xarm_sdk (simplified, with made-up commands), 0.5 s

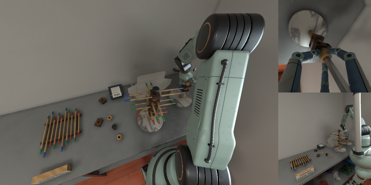R 422 -375 212, -4 -48 -87, -10 -87 49, 29, tips 0 -21 145, 20 11 147, -20 13 147. Base. Head -22 50. Camera 39 182 766, 59 -24 -77, -38 -93 0
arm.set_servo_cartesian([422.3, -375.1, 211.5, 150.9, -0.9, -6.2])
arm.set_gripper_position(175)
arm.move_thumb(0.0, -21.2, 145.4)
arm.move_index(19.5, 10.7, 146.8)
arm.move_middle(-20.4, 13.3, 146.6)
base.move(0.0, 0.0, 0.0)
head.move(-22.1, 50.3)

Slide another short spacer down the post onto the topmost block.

arm.set_servo_cartesian([421.6, -377.2, 210.8, 150.5, -0.8, -6.7])
arm.set_gripper_position(209)
arm.move_thumb(0.0, -25.2, 145.4)
arm.move_index(22.1, 11.9, 145.8)
arm.move_middle(-22.4, 14.3, 146.6)
base.move(0.1, 0.0, 0.0)
